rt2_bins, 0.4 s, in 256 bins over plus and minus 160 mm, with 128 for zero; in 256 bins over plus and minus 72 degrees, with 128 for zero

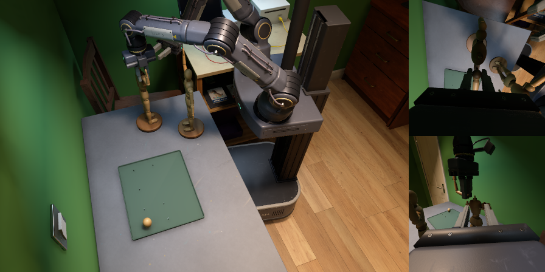R 513 -98 303, 64 77 3, 76 -64 8, 34. L 570 34 302, 0 0 -100, -95 -30 0, 21. Base. Camera 482 1011 1088, -10 -63 -77, -99 16 -1

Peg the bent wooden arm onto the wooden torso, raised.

0 145 155 87 129 132 117 176 128 128 128 128 128 128 255 128 128 128
